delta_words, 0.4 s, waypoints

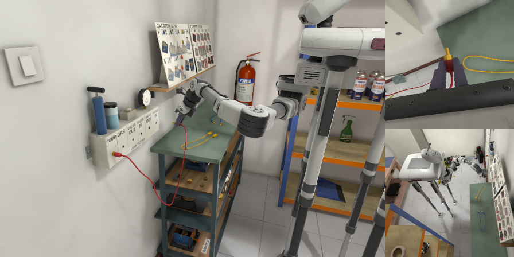R -65 433 1129, -43 87 25, 50 0 87, 15. Base. Camera 1392, 0 38 93, 100 -1 0

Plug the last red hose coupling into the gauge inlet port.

R left 47 up 17 near 50 ccw 10 close 15 B500500500
